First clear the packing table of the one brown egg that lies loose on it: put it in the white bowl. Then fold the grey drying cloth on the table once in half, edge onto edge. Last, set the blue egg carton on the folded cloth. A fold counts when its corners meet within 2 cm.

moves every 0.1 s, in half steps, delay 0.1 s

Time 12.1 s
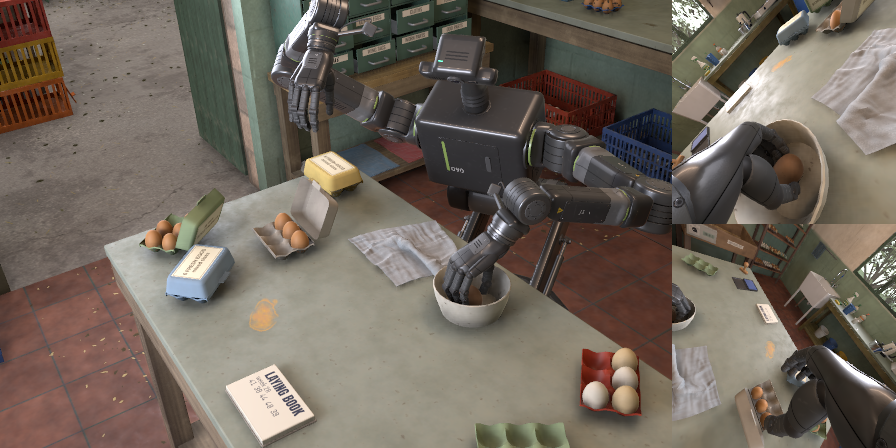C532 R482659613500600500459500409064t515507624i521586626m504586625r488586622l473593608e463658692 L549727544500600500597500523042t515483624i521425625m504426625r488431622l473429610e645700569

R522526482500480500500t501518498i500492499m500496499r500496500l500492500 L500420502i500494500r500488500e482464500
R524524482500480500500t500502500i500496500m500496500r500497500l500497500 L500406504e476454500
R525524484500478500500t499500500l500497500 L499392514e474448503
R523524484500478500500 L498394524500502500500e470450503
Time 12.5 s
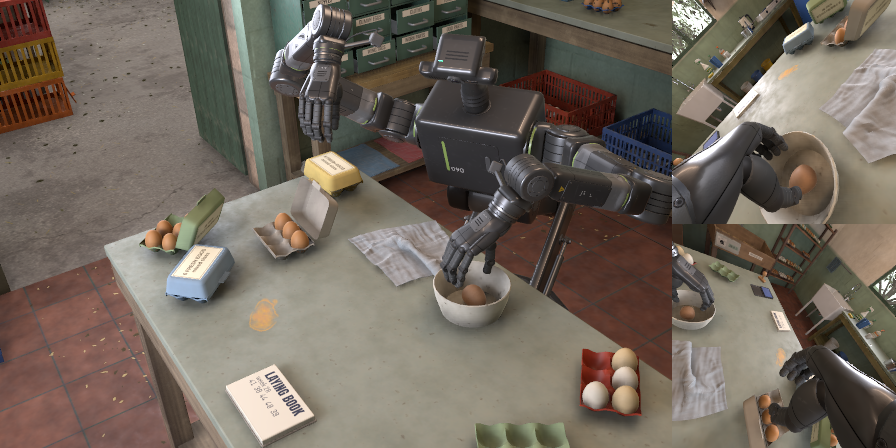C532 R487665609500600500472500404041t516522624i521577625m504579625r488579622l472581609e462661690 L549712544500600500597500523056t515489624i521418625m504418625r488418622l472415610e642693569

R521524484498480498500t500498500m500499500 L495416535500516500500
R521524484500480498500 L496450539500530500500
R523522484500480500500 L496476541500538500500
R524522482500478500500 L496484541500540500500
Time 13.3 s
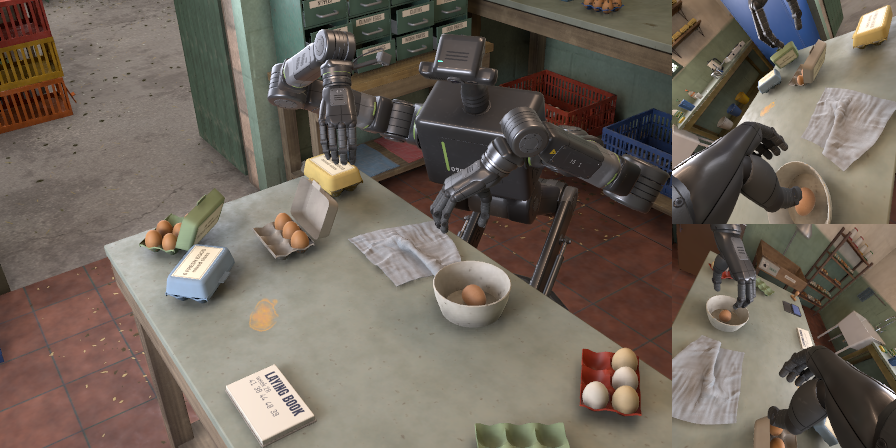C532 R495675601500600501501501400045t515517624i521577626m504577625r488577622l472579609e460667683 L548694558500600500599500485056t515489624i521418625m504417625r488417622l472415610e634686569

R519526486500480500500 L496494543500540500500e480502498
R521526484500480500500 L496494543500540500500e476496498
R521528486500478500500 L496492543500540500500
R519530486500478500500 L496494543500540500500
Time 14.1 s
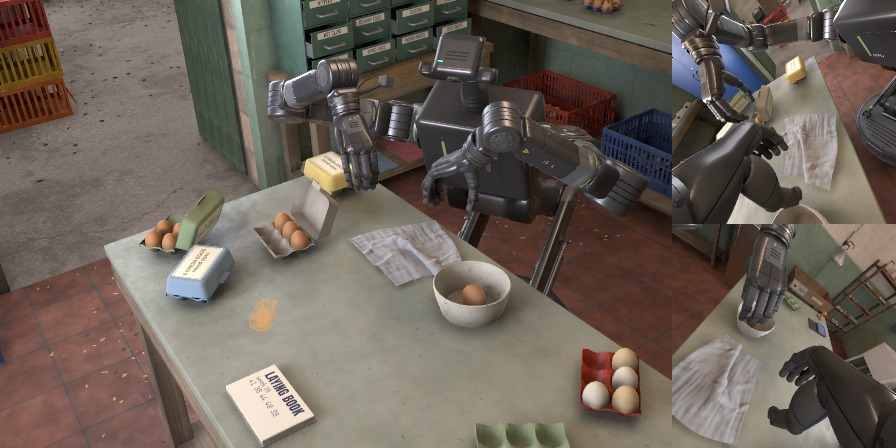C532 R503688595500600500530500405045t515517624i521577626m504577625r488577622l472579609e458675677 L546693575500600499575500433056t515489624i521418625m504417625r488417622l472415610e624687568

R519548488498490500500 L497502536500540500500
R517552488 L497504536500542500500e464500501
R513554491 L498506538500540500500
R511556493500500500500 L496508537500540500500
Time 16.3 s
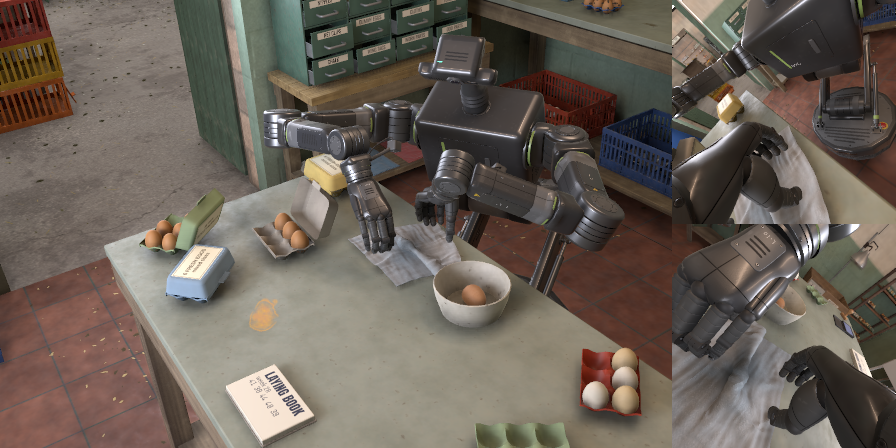C532 R508723590500600500537500407045t515517624i521577626m504577625r488577622l472579609e454690675 L544723597500600500521500402056t515489624i521418625m504417625r488417622l472415610e615705566

hold
R500508502 L500510500t500496500i500503500m500503500r500503500l500501500
R500522500 L498522500t500494500i500505500m500505500r500505500l500503500
R500534500 L496534500t500498500i500501500m500501500l500504500
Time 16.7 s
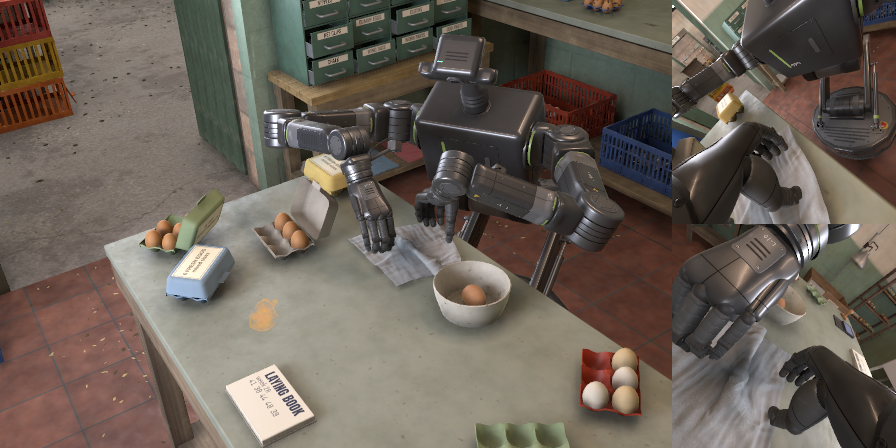C532 R508724590500600500538500407045t515517624i521577626m504577625r488577622l472579609e454691675 L544724596500600500521500402053t515487625i521420625m504419625r488419622l473416610e615705567

R500538500 L496536502t500489499i500505500m500503500l500504500
R500534502 L498534502t500499500i500502500l500500499
R500524500 L498526502t500492499i500505500m500504499l500501500
R500516500 L498516502t500503500i500499500m500501500
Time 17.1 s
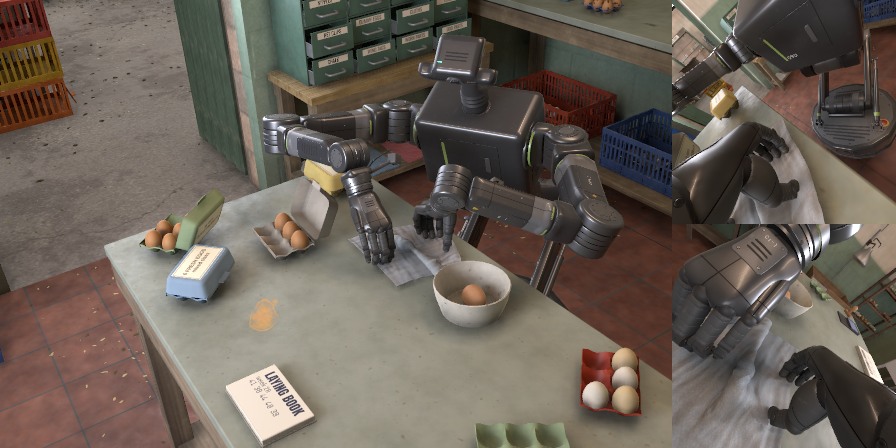C532 R508732590500600500537500407045t515517624i521577626m504577625r488577622l472579609e453694675 L543731596500600500521500402042t515480624i521424625m504423625r488422622l473420609e615709566

R500510500 L500510502i500499500l500501500
R500508502 Lt500505500
L500506500i500497500
Lt500504501m501498501
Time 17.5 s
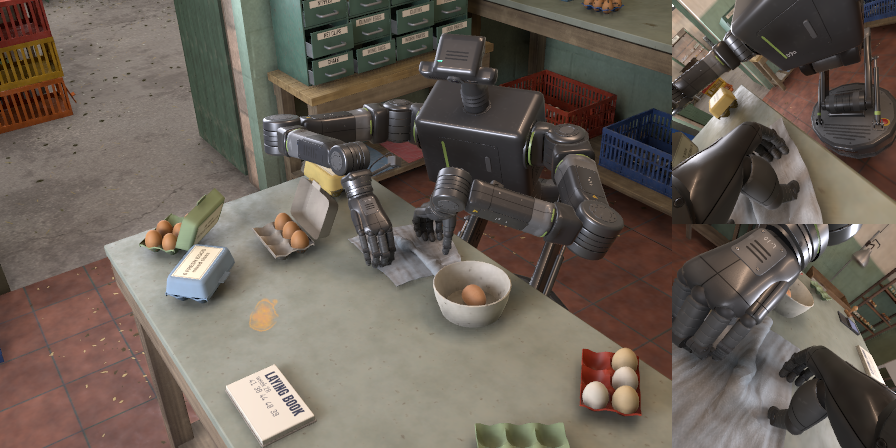C532 R508733590500600499537499407045t515517624i521577625m504577625r488577622l472579609e453695676 L542733597499600500521500402041t515481624i521425625m504425625r488422622l472421609e615711567

Lt500504501i500496501
Lt500505501
Rt500504501i500495500m500496501r500495500l500494500 Lt500498500i500503500m500504500r500505500l500505500
R500504502m500495500 Lt500496500i500505500
Rt500505500i500495500m500495500r500495500l500494500 Lm499505500r500505500l500505500
Rt500506500i500495500m500495500r500495500l500494500 L502504500i500505500m500505500r500505500l500505500
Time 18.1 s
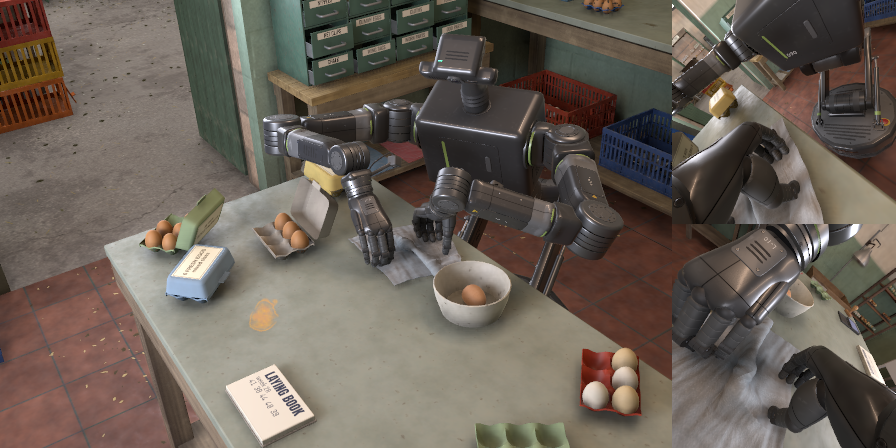C532 R508732590500600500537500407040t515518625i521572625m504573625r488573622l472574609e453695675 L542732597500600500521500402039t515481624i521426625m504428625r488427622l472425609e615711567

Ri500495500m500495500r500495500l500495500 Lt500496500i500505500m500505500r500505500l500505500
Rt500506500i500494500m500495500r500495500l500495500 Lt500496500i500505500m500505500r500505500l500505500
Rt500507500i500494500m500495500r500495500l500495500 Lt500495500i500505500m500505500r500505500l500505500
Rt500507499i500494500m500495500r500495500l500495500 Lt500495500i500505500m500505500r500505500l500505500
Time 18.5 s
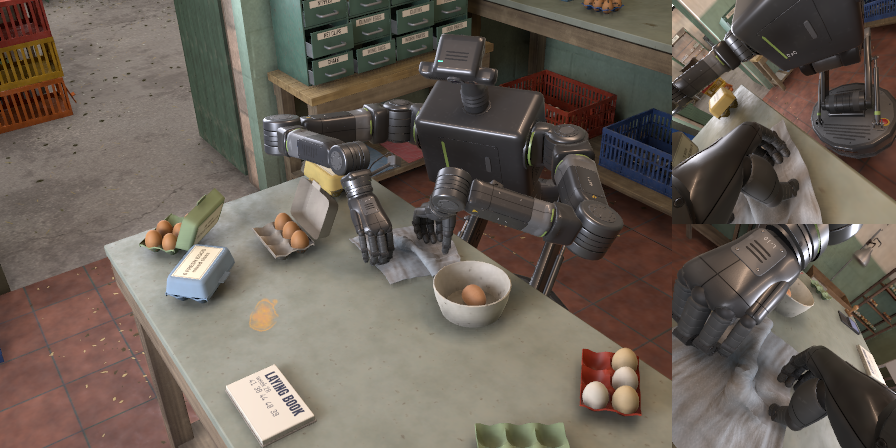C532 R508732590500600500537500407031t515521625i521566626m504567625r488567622l472567609e453695675 L542732597500600500521500402031t515478625i521431625m504434625r488433622l472431609e615711567

Rt500508499i500494500m500495500r500495500l501495500 Lt500495500i500505500m500505500r500505500l500505500
Rt500507500i500494500m500495500r500495500l501495500 Lt500494500i500505500m500505500r500505500l500505500
Ri500494500m500495500r500495500l500495500 Lt500494500i500505500m500505500r500505500l500505500
Rt500505500i500493500m500495500r500494500l500496500 Lt500493500i500505500m500505500r500505500l500505500
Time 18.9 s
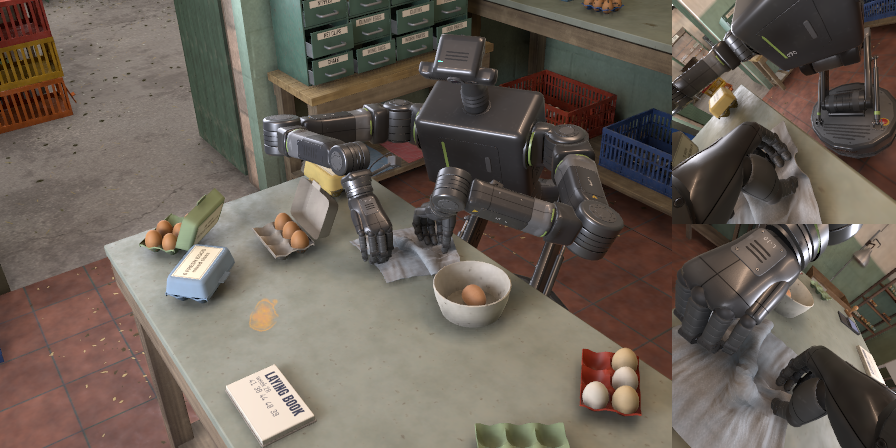C532 R508732590500600500537499407016t515529625i521560626m504560625r488560622l473561609e453695675 L542732596500600500521500402021t515474625i521437625m504440625r488439622l472438609e615711567

R500504502t500506499i500493499m500495500r500494500l500496500 Lt500493500i500505500m500505500r500505500l500505500
Rt500507499i500493499m500495500r500494500l500495500 L500506500t500493500i500505500m500505500r500506500l500505500
Ri500494499m500495500r500494500 Lt500492499i500506500m500505500r500506500l501505500
Rt500504500i500495499m500495500r500494500l500495500 L500506502t500497499i500506500m500506500r500506500l501506500
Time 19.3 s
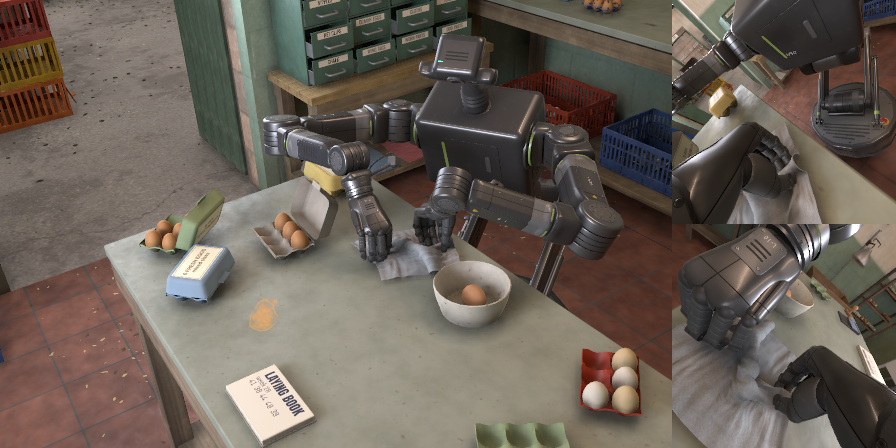C532 R508732590500600500537500407003t515535624i521552626m504554625r488553622l472555609e453695675 L542732596500600499521499402009t515469625i521443626m504446626r488446622l472444609e615710567

R500500502t500504500i500495499m500495500r500495499l500495500 L500504504i500506499m500506499r500506500l500506500
R500494502t501505500m500495500 L502496502i500506499
R500484502t501503500i500498500m500498500r500499500 L502484500t500499500m500501500
R502470502t501511497i499495498m500497498 L502470500t501492498i500503499m500501499
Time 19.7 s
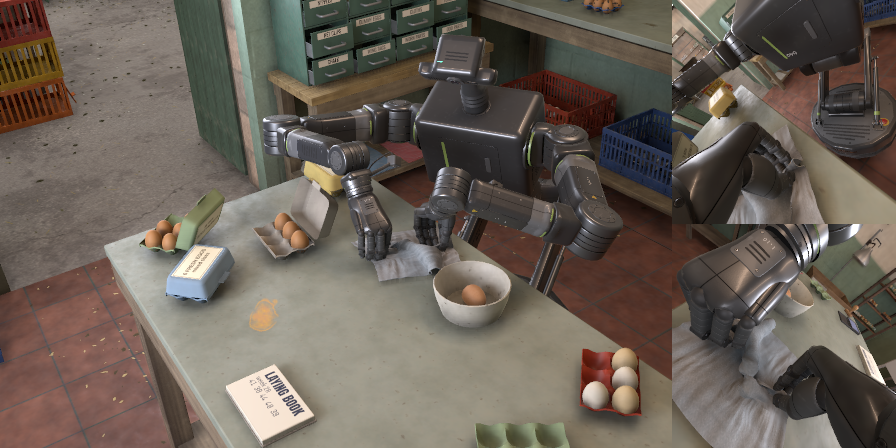C532 R508732590500600500537500407000t515535625i522550626m504550626r487547621l472550609e453695675 L542732597500600500521500402000t515466624i521451625m504452625r488453622l472451609e615711567

R502462502t502519493i498490496m500494497 L502462502t502483495i499506497m500504498e494476501
R502468502t503526490i498487494m501492496 L502466504t503477491i499510495m501506497
R502480502 L500476502t502479492
R502490502
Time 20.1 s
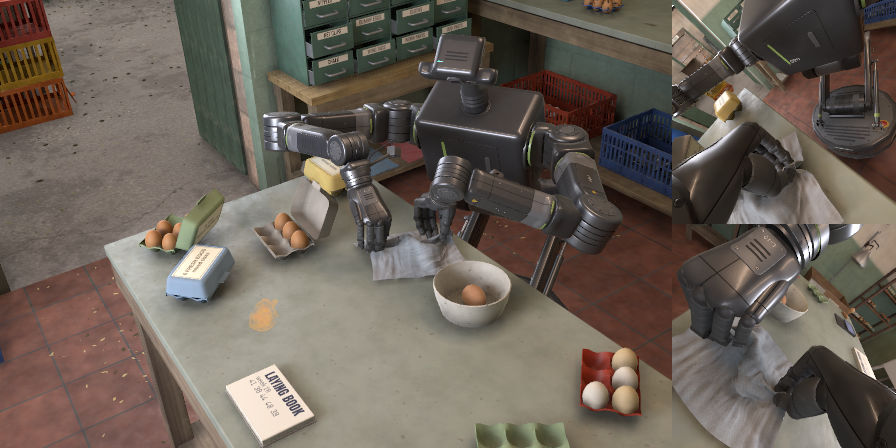C532 R508726590500600500537500407000t514536625i518549625m504549626r487547622l472549609e454693675 L542726597500600500521500402000t515462624i522450625m504452625r488453622l472451609e614707567

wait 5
L502500500
hold
hold
hold
R495488507500502500500 L497488512500496500500
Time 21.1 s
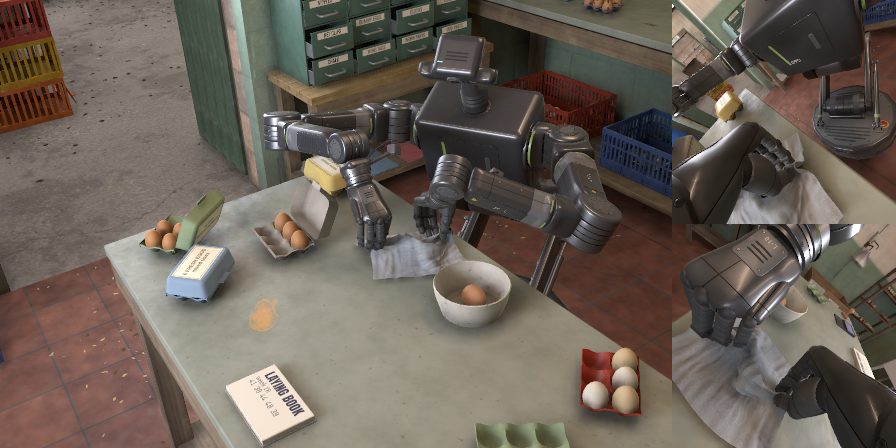C532 R508725590500600500537500407000t513536625i517549625m505549626r487547622l472549609e454692675 L542725596500600500521500402000t516462624i523450625m505452625r488453622l472451609e614706567

R489474513 L492476525500494500500
R482454522500502500500e494478525 L486460542500488500500
R477442530500502500500 L481450552500484500500
R471434533500504500500 L480442558500482500500
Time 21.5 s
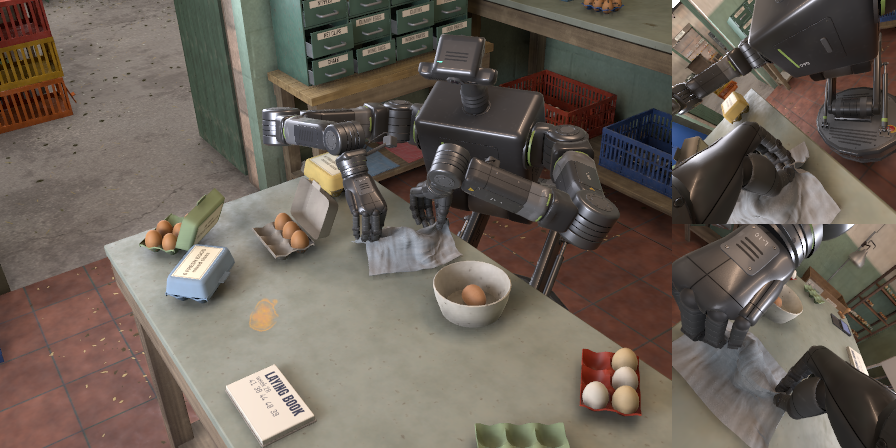C532 R505720593500600500536500407000t513536625i517549625m505549626r487547622l472549609e453690677 L540720602500600500527500404000t516462624i523450625m505452625r488453622l472451609e613704567

R469436535 L478440560500480500500
R471446529500504500500 L478440560500480500500e477456508
R476460522 L479446556500482500500e479454510
R492502501 L489482535500486500500
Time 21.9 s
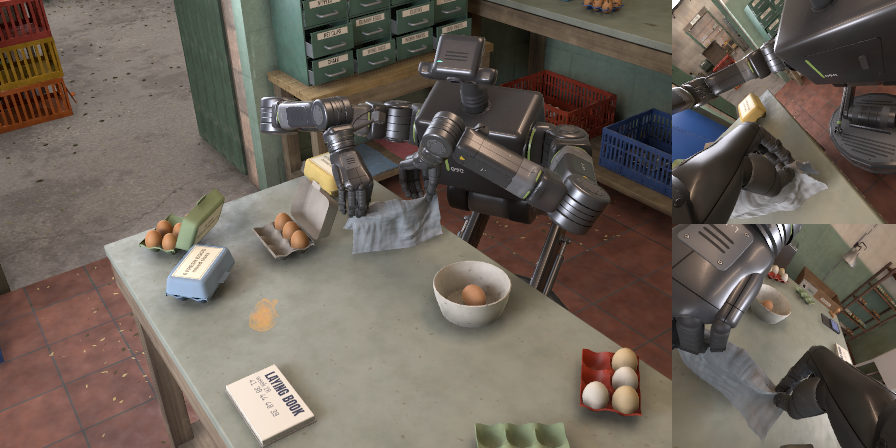C532 R499708599501600500534500406000t513536625i517549625m505549626r487547622l472549609e452686684 L535708614500600500539500408000t516462624i523450625m505452625r488453622l472451609e607696568

R510540479 L501522508500490502500
R526558455502500502500 L516550476t502480492
R533544443 L526552453
R536532436 L534544438
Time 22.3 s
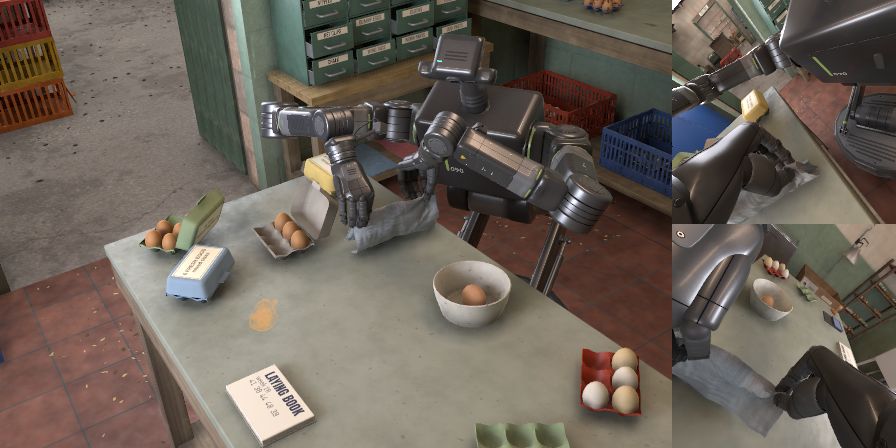C532 R501715594500600500534500406000t513536625i517549625m505549626r487547622l472549609e452688682 L536713614500600500545500410000t516462624i523450625m505452625r488453622l472451609e609696568

R536526434 L538534432500500500500
R536528434e530502437 L539528430e552524495
R534530436 L537530430e548520497
R534532436 L538534432e546522500
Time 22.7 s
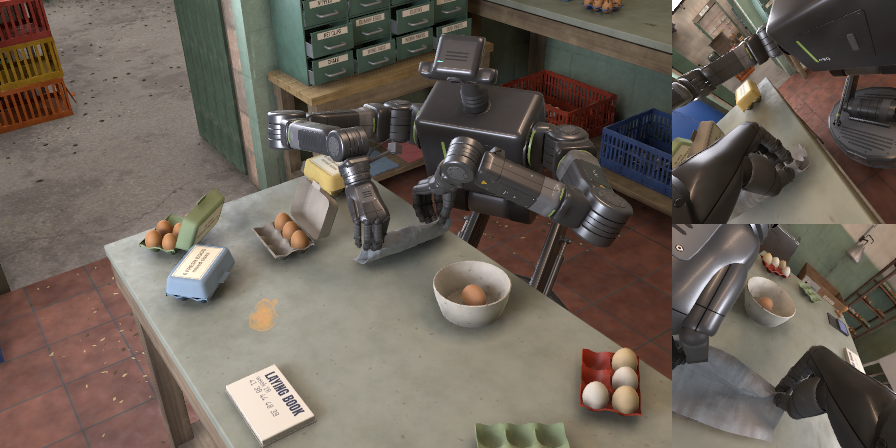C532 R507721580500600501534501406000t513536625i517549625m505549626r487547622l472549609e457689669 L543720600499600500545500411000t516462624i523450625m505452625r488453622l472451609e619703566

R532534439 L536536434
R529528447 L530532441
R524522457 L527524449
R517512470 L519516466
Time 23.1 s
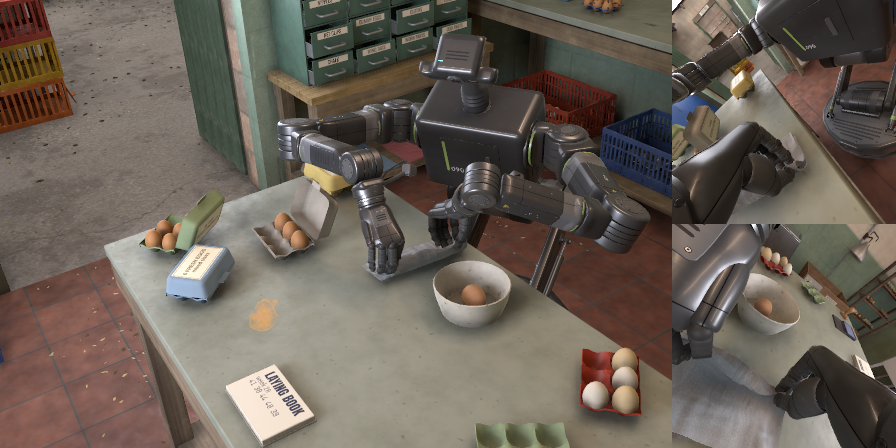C532 R514728568500600501533501406000t513536625i517549625m505549626r487547622l472549609e464691658 L550728587500600500545500411000t516462624i523450625m505452625r488453622l472451609e628707566

R510508483 L512508481
R503502494 L505504491
hold
R500498502
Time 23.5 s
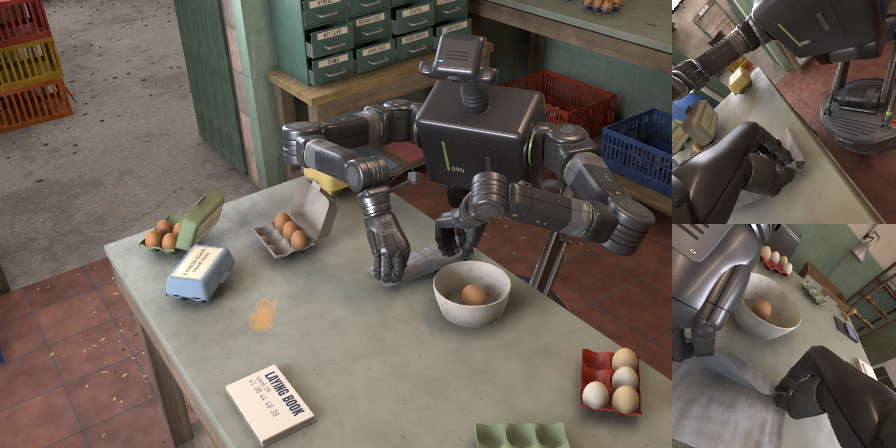C532 R515729564500600500533500406000t513536625i517549625m505549626r487547622l472549609e467692654 L552730582500600500545500411000t516462624i523450625m505452625r488453622l472451609e631709567

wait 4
L498496504
R498496504
hold
hold
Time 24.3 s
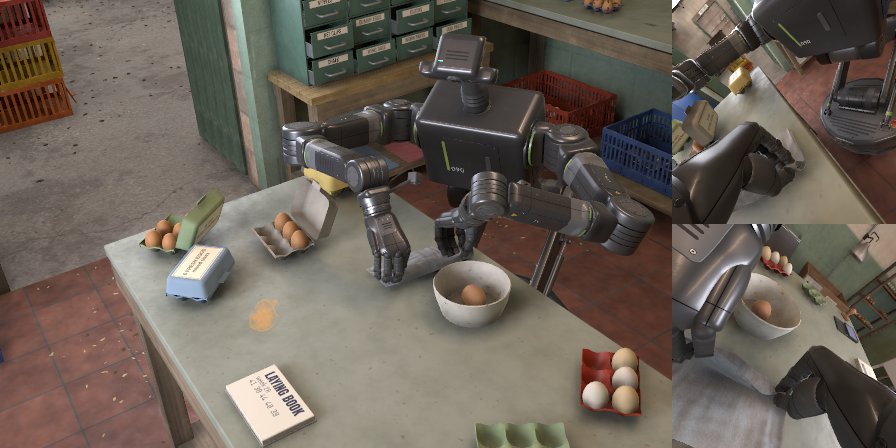C532 R515730564500600500533500406000t513536625i517549625m505549626r487547622l472549609e467692654 L552729583500600500545500410000t516462624i523450625m505452625r488453622l472451609e630709567

hold
R502496498t504525490m500494496 L502496498t502481493i497510496r500499500l500499500
R504496496t502509497i503500500m499508501r498513504l496511503 L504496496t500496499i499495501m499491502r498488503l497489503
R505496493t501477503i503530505m499536504r497536505l495534502 L505494493t499527504i500468504m498463504r498466505l495465501
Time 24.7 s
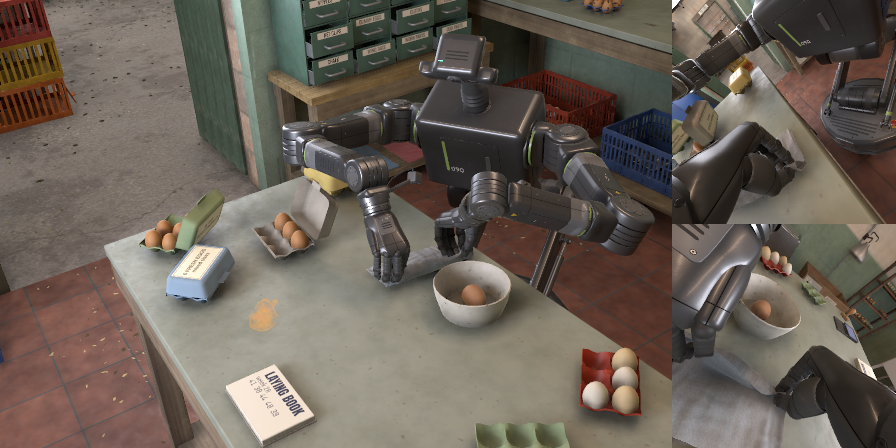C532 R515729564500600500533500406000t513536625i518549625m504549626r487548622l472550609e467692654 L552729582500600500545500411000t515462624i522449625m505452626r488452622l472450610e630709567

R505494493t502454499i503549501m500548502r499551500l499547495 L505494493t500546501i501448499m499446500r498449500l500455495
R504484496t501454497i501548497m500543497r502542496l504537491 L504486496t500546498i499457497r500457496l502465493
R502472498l504519493 L502476498i498476495r502475495
R502456498m500510497r502510497l503508496 L500460500t500511497m500492498r502490497l502490495
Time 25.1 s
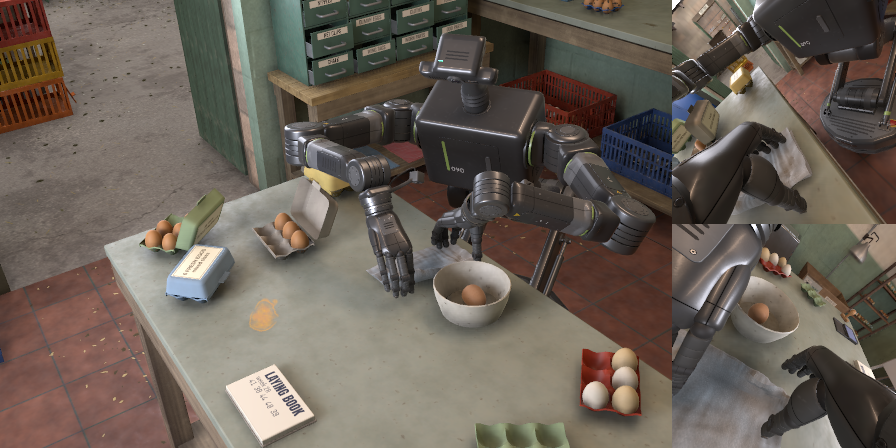C532 R516728563500600500533500406091t515493625i521599626m504600627r486601623l470598605e468691652 L553728581500600500545500411092t515506625i522399626m504399627r486399623l470403606e631708567

R502442496l501504498 L502446498e490470499
R497422494 L506428495
R487412495500502500500i500501500 L511414493
R468420499498512498500 L525406490500496500500
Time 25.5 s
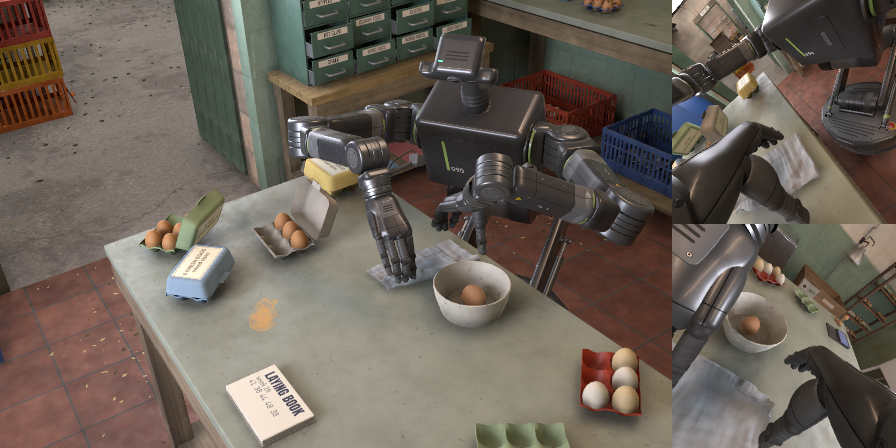C532 R516715561500600500533500406096t515488623i521605624m504606625r488607622l472604603e471686651 L553716580500600500545500411096t515512623i521394624m504394625r487393621l472398604e629703566

R446438503496524498500 L541408484500490500500
R431462509496534498500 L557424482500478498500e543464508
R427478511496540498500 L565442482500468498500
R423490511494542499500 L573460483500462500500
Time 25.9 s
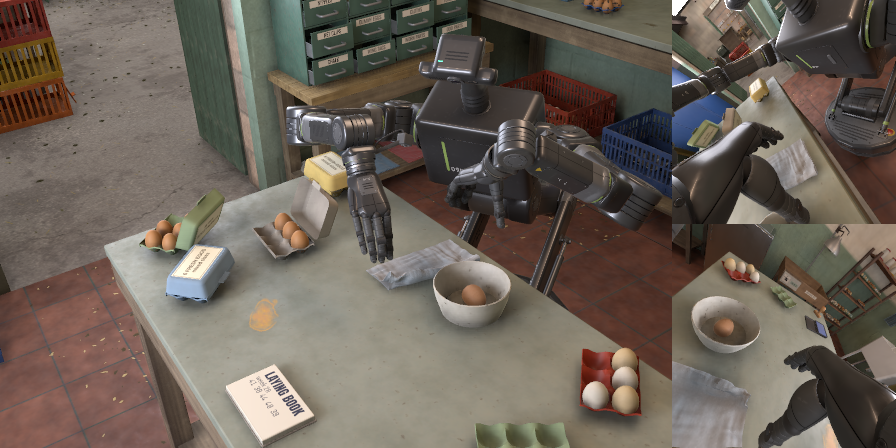C532 R505704562501600498516498401096t515488623i521604625m504606625r488607622l472604603e470680654 L562700576500600500554500416096t515512623i521394624m504394625r487393621l472398603e632695567

R423494511494540499500e477492532 L575468483500460500500
R425498511494540499500e481494528 L575472483500460500500
R429496511494540497500e484492526 L575472483500460500500
R431496511496540496500 L575472483500462500500
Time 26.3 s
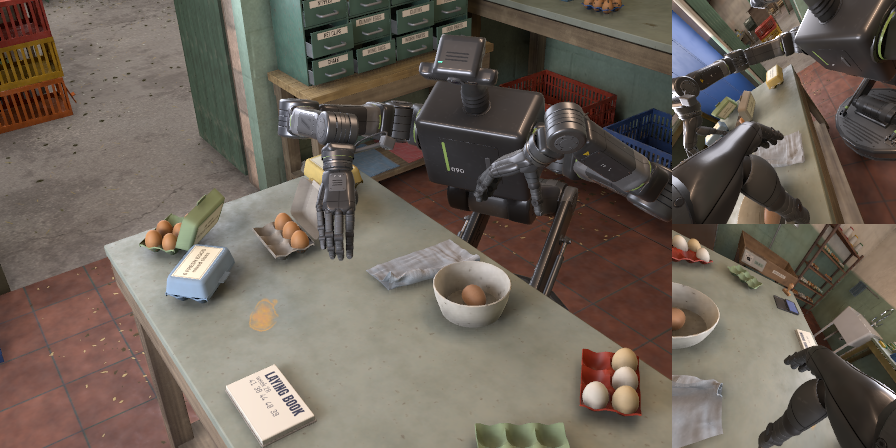C532 R490704563501600494488494401096t515488623i521604625m504606625r488607622l472604603e465679661 L577693572499600500575500433096t515512623i521394624m504394625r487393621l472398603e648693571

R429498511496540498500 L577472483500464498500
R433498511496540498500 L567476485500470498500
R433498511494540499500 L551480489500478500500
R433496511494540499500 L530488495
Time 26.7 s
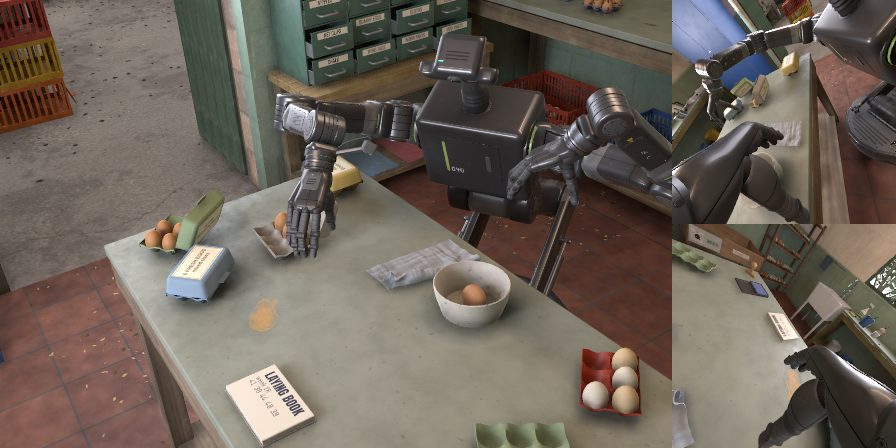C532 R476703565501600490460491409096t515488623i521604625m504606625r488607622l472604603e463677666 L591689568500600500588500453096t515512623i521394624m504394625r487393621l472398603e661693576

R435496512496540498500
R435496510496540498500 L500498502500500498500
R435496510494540499500
R435496510494540499500
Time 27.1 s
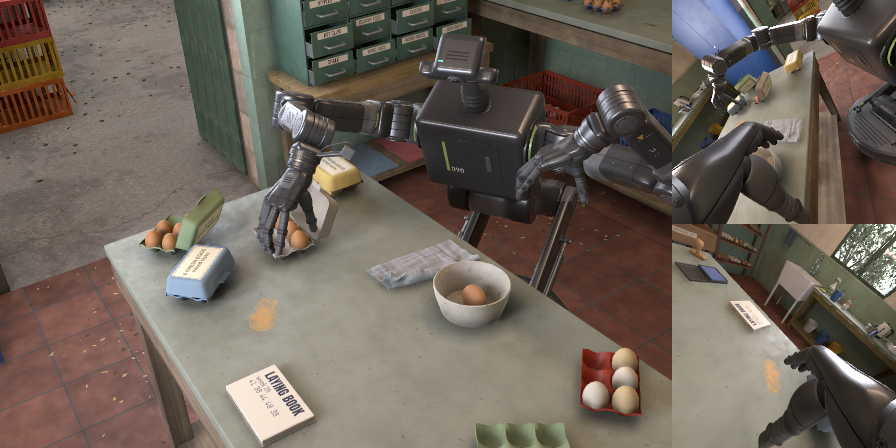C532 R463703566499599487436489424096t515488623i521604625m504606625r488607622l472604603e462677668 L594688567500600500590500456096t515512623i521394624m504394625r487393621l472398603e663693578

R435496512496542496500
R435496510496542496500
R435498510496540498500
R433498511494540499500
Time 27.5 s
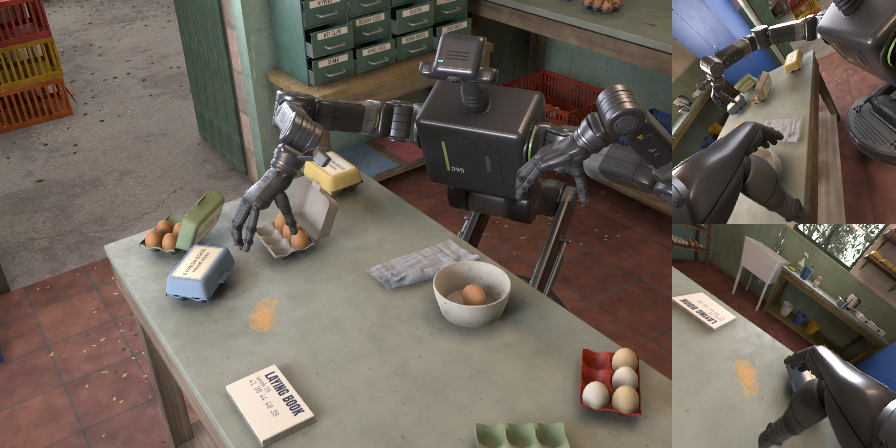C532 R449703568497599484417488446096t515488623i521604625m504606625r488607622l472604603e462676667 L594688567500600500590500455096t515512623i521394624m504394625r487393621l472398603e663693578

R433498511494540499500
R431498511496540498500
R427496511496540498500
R421496512496540498500
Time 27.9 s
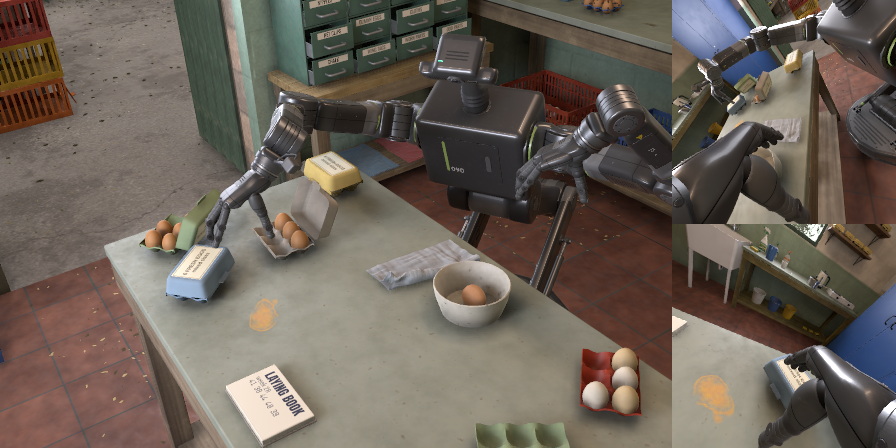C532 R435703569494598482405488471096t515488623i521604625m504606625r488607622l472604603e464676664 L594688567500600500590500455096t515512623i521394624m504394625r487393621l472398603e663693578

R415498512494540499500
R415500512494538499500
R417504512496534498500
R437506510496528500500
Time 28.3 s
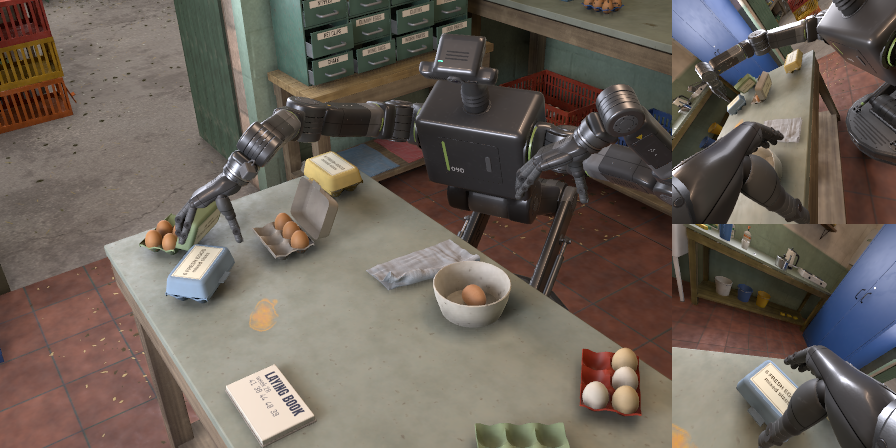C532 R418703571490598480401490498096t515488623i521604625m504606625r488607622l472604603e469678657 L594688567500600500590500455096t515512623i521394624m504394625r487393621l472398603e663693578

R463512510498522500500
R484508506498512502500
hold
hold
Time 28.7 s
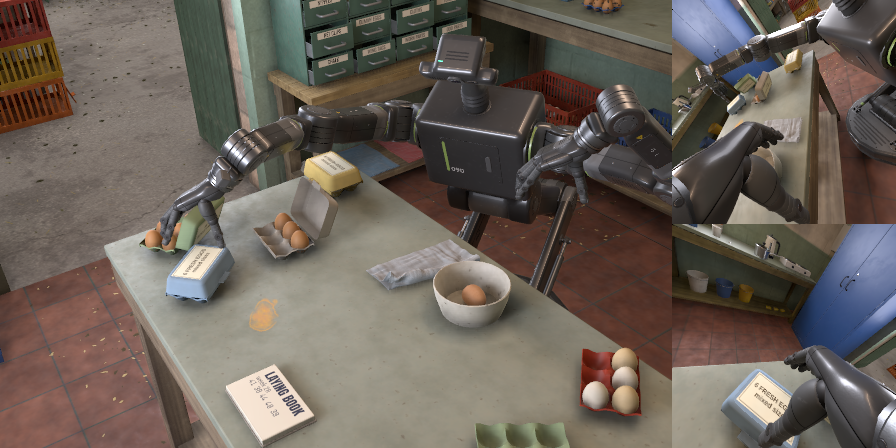C532 R411704572488597480401490511096t515488623i521604625m504606625r488607622l472604603e476680649 L594688567500600500590500455096t515512623i521394624m504394625r487393621l472398603e663693578

R501500506
hold
hold
hold
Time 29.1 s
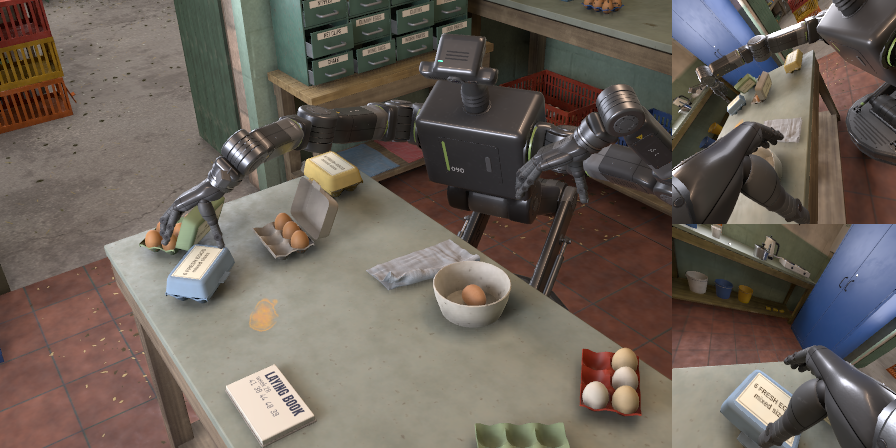C532 R411705572487597480401489511096t515488623i521604625m504606625r488607622l472604603e475680649 L594688567500600500590500455096t515512623i521394624m504394625r487393621l472398603e663693578

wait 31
Ri500502499
Rt500495498i500508496m500504498l500501500
Rt499487494i500518491m500511494r500507496l500504498
Rt499482489i500522486m500517489r500511493l499509493
Rt499482487i500519485m500516488r500519487l498517486
Rt498489490i500511490m500511491r500513490l498517484
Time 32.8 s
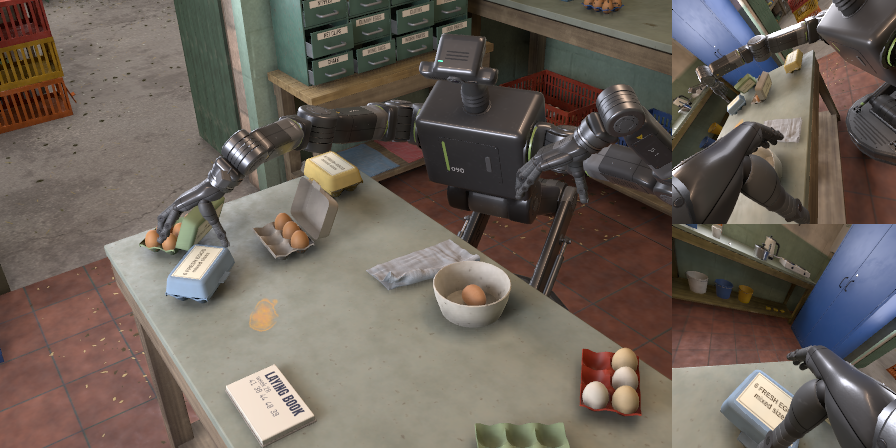C532 R411705572487597480401489511096t514475617i521619618m504617619r488614618l471608600e475680649 L594688567500600500590500455096t515512623i521394624m504394625r487393621l472398603e663693578

Rt501494493i500505494m500508493r500508493
Rt502498497r500506495
hold
R500504504t500502502i500500501m500500501r500500501l501498502
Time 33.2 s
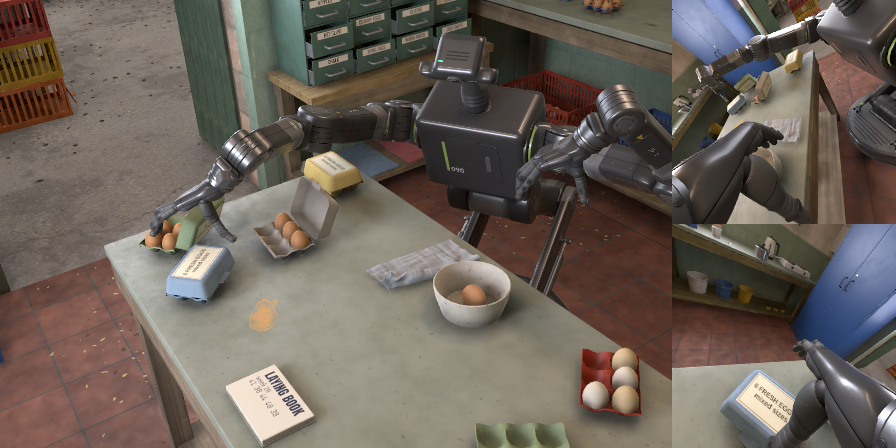C532 R411705572487597480401489511096t515464606i521629607m504630608r488628607l469624584e475680649 L594688567500600500590500455096t515512623i521394624m504394625r487393621l472398603e663693578

R500518502t500504503i500498502m500498501l501498502
R500536500t500501501i500499501m500499501r500498501l500499501
R500554498t500503502i500498502m500499501r500499500
R498562496t500510506i500494503m500497501
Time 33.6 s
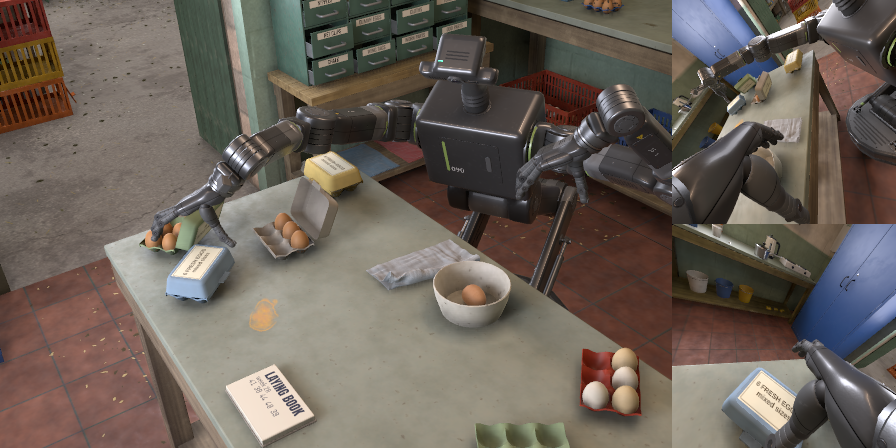C532 R411708572487597481401489511096t515466608i521628608m504629609r488628607l470623586e474682650 L594688567500600500590500455096t515512623i521394624m504394625r487393621l472398603e663693578

R498558496t500499500i500499500m501500500
R498548496t500503503i500497502m500498501
R500540500t500495497i501503499m500501500l500501499
R500532500t500497498m500500502l501500500
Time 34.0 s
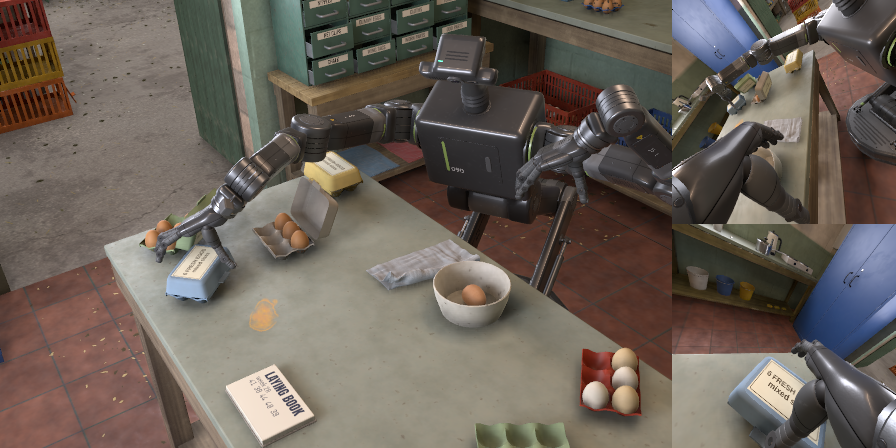C532 R410720570487597481401489511096t515469611i521625610m504628610r488628607l470623586e471687651 L594688567500600500590500455096t515512623i521394624m504394625r487393621l472398603e663693578

R500524502i500502499m500500501l500500501
R500514502
R500504502
hold
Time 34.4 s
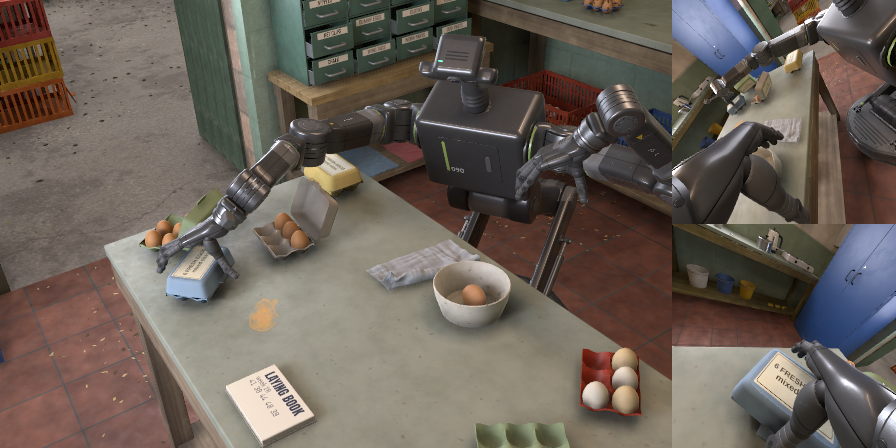C532 R410726569487597480401489511096t515467609i521627610m504627611r488628607l470623586e470690651 L594688567500600500590500455096t515512623i521394624m504394625r487393621l472398603e663693578

Rl500501499
hold
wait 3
R503498506
hold
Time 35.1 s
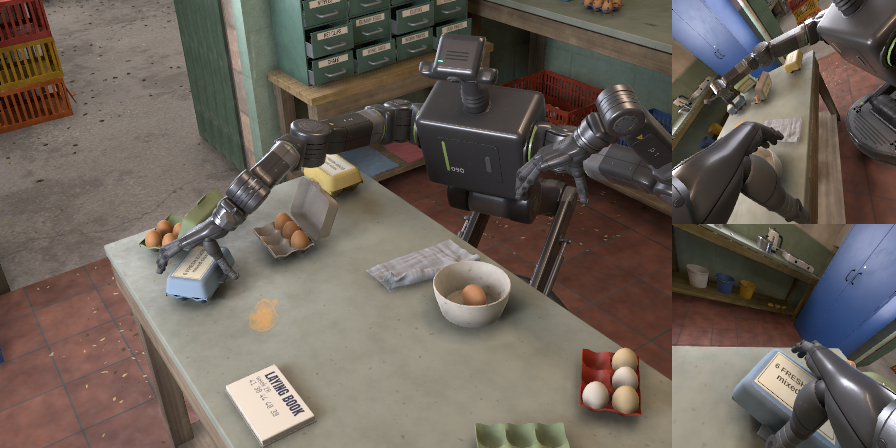C532 R410726569487597480401489511096t515467609i521627610m504627611r488628607l470623586e470690650 L594688567500600500590500455096t515512623i521394624m504394625r487393621l472398603e663693578

hold
hold
Rt500501502i500498502m500498502r500499501l501498502
Rt500505504i500495504m500495504r500495504l502495505
Rt500505504i500494505m500495504
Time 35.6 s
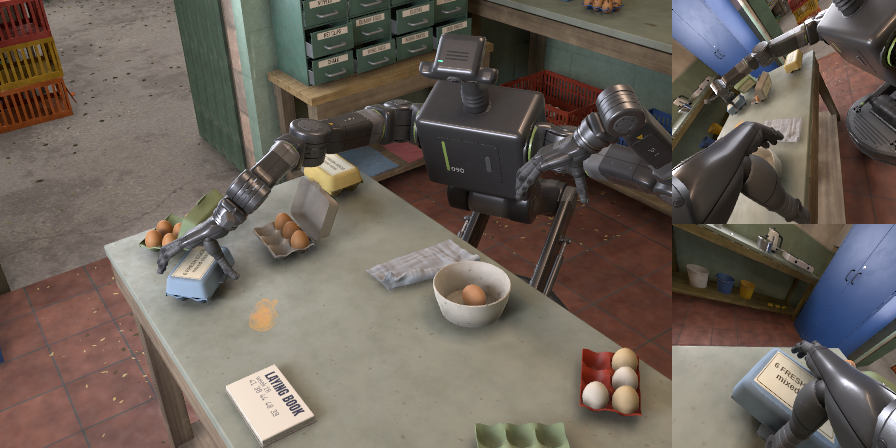C532 R410726570487597480401489511096t515467610i521626611m504626612r488627608l471621588e470690651 L594688567500600500590500455096t515512623i521394624m504394625r487393621l472398603e663693578

Ri500494504m500495504r500495504l501497503
Rt500502501i500494504m500495504r500496504l500497503
Rt500502501i500495504m500495504r500496504l500497503
Rt500502501i500496503m500495503r500495504l500496503
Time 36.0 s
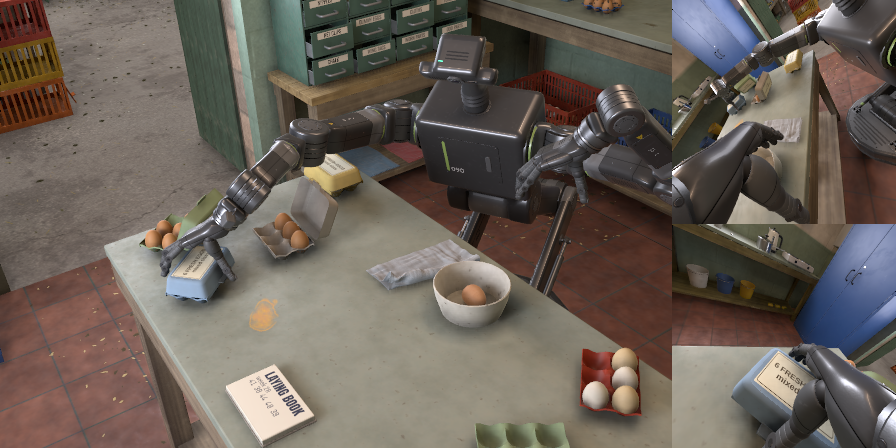C532 R410726570487597480401489511096t515472614i521618617m504619618r488621613l472616593e470690651 L594688567500600500590500455096t515512623i521394624m504394625r487393621l472398603e663693578

Rt500502501i500495503m500494503r500493504l500496503
Rt500503502i500494504m500495503r500493504l500496504
Rt500504503i500495503m500495503r500494503l500494505
Rt500504503i500493504m500496503r500495503
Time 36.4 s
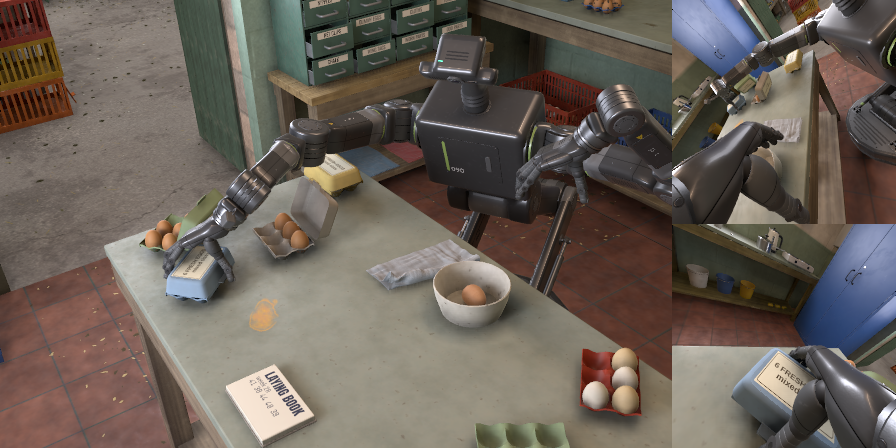C532 R410726570487597480401489511096t515476616i521612621m504613622r488613618l472611597e470690651 L594688567500600500590500455096t515512623i521394624m504394625r487393621l472398603e663693578

Rt500505503i500498501m500495503r500495503l500496503
Rt500500499i500499500m500495502r500495502l500495503
Rm500494501r500494501
Rm500495500r500495500l500497502
